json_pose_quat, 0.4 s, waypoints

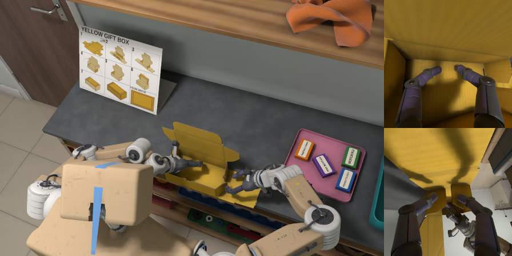R 421 -142 44, 1 71 -70, -98 13 12, 39, tips 0 -29 146, 0 26 147. L 458 28 23, 60 -32 -74, 0 -92 40, 29, tips 0 25 146, 0 -20 144. Base. Camera -177 -414 1397, 47 31 -83, 40 -91 -11
{"right": {"position": [0.421, -0.142, 0.044], "rotation": [0.251, -0.591, 0.708, 0.293], "gripper": 0.039, "thumb": [0.000, -0.029, 0.146], "index": [0.000, 0.026, 0.147]}, "left": {"position": [0.458, 0.028, 0.023], "rotation": [0.194, 0.929, 0.065, 0.308], "gripper": 0.029, "thumb": [0.000, 0.025, 0.146], "index": [0.000, -0.020, 0.144]}, "base": [0.000, 0.000, 0.000]}

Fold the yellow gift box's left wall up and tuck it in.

{"right": {"position": [0.420, -0.146, 0.043], "rotation": [0.231, -0.580, 0.725, 0.290], "gripper": 0.033, "thumb": [0.000, -0.025, 0.146], "index": [0.000, 0.025, 0.147]}, "left": {"position": [0.457, 0.027, 0.017], "rotation": [0.196, 0.930, 0.064, 0.304], "gripper": 0.036, "index": [0.000, -0.029, 0.147]}}
